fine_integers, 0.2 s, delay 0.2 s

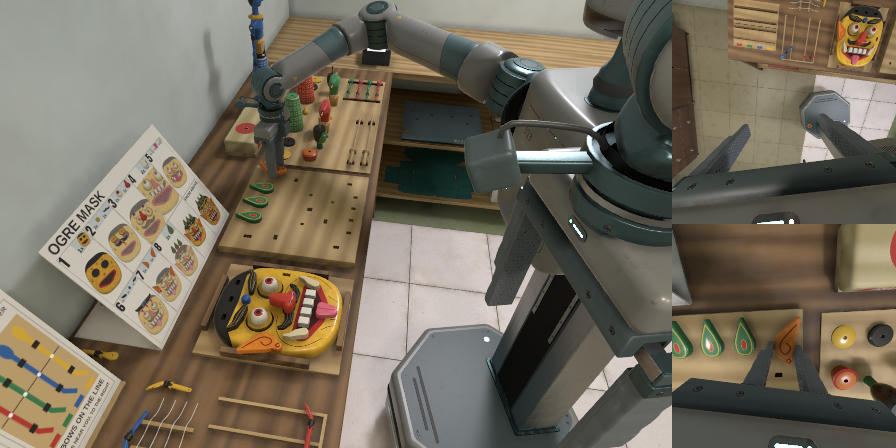R 608 -468 23, 0 0 -100, -45 -89 0, 37. L 377 434 469, 0 0 -100, 0 -100 0, 128. Base. Camera 564 604 795, -9 -73 -68, -99 11 2
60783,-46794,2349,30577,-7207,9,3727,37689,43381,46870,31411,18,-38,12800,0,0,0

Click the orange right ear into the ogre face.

60540,-42177,8047,30578,-7194,16,2731,37647,43385,46892,31394,19,-49,12800,-11,-7,-1
